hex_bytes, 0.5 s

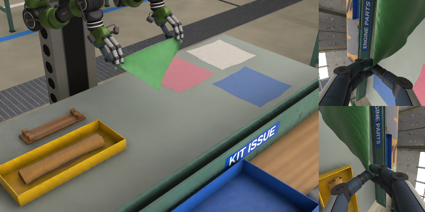R -137 635 1267, 58 59 -56, 43 -81 -41, 0, tips 0 -7 146, 12 2 146, -12 4 148. L 87 633 1488, 58 59 -56, -42 81 41, 0, tips 0 6 146, 12 -5 146, -12 -4 147. Base. Camera 1724, 1 54 84, 100 -2 0

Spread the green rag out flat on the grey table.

7FF80380F800800800FFF8008008008008008008008008008017FD80F800800800FF28008008008008008008008008007FA7FF800
